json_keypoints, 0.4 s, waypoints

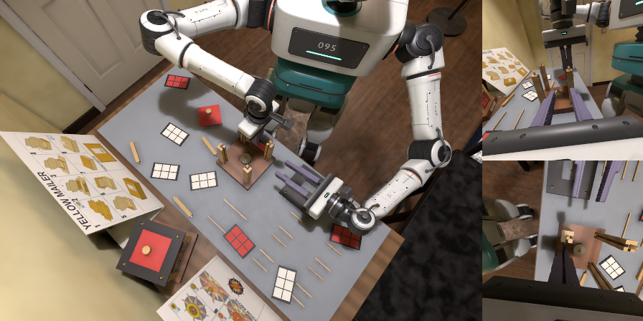R 369 -123 121, 0 0 -100, 92 -40 0, 3. L 451 -8 138, -39 -88 -26, -91 41 0, 38. Base. Camera 717 -52 894, -32 -12 -94, -31 95 -1
{"right": {"points": [369.5, -123.0, 240.7, 358.7, -118.4, 120.7, 379.6, -127.5, 120.6]}, "left": {"points": [497.7, 97.9, 169.0, 424.3, 3.7, 138.1, 477.1, -19.8, 138.1]}, "base": [0.0, 0.0, 0.000]}

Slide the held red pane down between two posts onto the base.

{"right": {"points": [368.5, -123.0, 201.2, 348.2, -114.2, 81.3, 388.3, -131.6, 81.2]}, "left": {"points": [497.7, 97.9, 169.2, 424.2, 3.6, 138.4, 477.0, -19.8, 138.4]}, "base": [-0.2, 0.0, 0.000]}
